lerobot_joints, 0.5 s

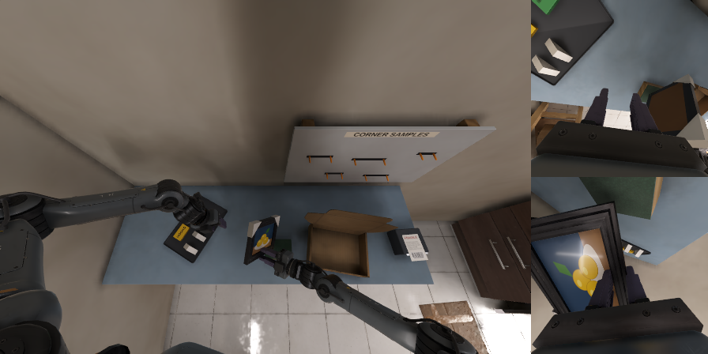R joints 26 32 -95 82 4 16 -5, 289 43 140, 16 91 -38, -86 -6 -51, 26. L joints 50 63 -89 113 -51 -19 -27, 337 247 226, 4 -25 -97, 42 -88 24, 40. Torso joints 744. Base. Head 15 63. Camera 221 17 1007, 44 12 -89, 26 -96 0
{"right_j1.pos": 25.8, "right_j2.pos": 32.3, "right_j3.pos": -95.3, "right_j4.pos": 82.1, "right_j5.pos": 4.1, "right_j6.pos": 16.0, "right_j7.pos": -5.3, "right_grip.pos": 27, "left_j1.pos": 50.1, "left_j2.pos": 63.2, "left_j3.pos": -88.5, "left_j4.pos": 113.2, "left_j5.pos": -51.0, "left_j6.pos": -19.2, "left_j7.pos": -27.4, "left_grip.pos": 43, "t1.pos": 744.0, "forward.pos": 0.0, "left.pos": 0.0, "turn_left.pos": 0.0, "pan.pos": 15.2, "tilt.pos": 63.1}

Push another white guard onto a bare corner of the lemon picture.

{"right_j1.pos": 19.4, "right_j2.pos": 34.9, "right_j3.pos": -85.4, "right_j4.pos": 93.1, "right_j5.pos": -3.6, "right_j6.pos": 7.3, "right_j7.pos": 27.5, "right_grip.pos": 0, "left_j1.pos": 38.1, "left_j2.pos": 62.7, "left_j3.pos": -89.2, "left_j4.pos": 97.6, "left_j5.pos": -40.9, "left_j6.pos": -23.8, "left_j7.pos": -6.1, "left_grip.pos": 43, "t1.pos": 743.8, "forward.pos": 0.0, "left.pos": 0.1, "turn_left.pos": 0.0, "pan.pos": 15.3, "tilt.pos": 63.1}
